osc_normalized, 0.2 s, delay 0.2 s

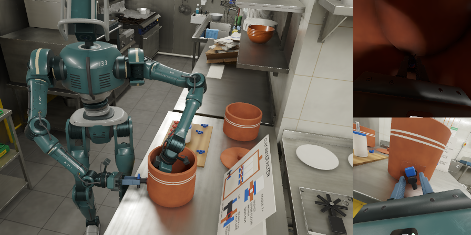R 449 196 47, 16 99 1, 87 -15 47, 36. L 461 273 59, -7 -37 -93, 99 -15 -1, 19. Base. Camera 1376 187 919, -85 15 -51, 15 99 4

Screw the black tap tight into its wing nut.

[-0.016, -0.086, 0.000, -0.067, -0.311, -0.001, 0.34, 0.000, 0.000, 0.000, 0.000, 0.000, 0.000, 1.00, 0.000, 0.000, 0.000]
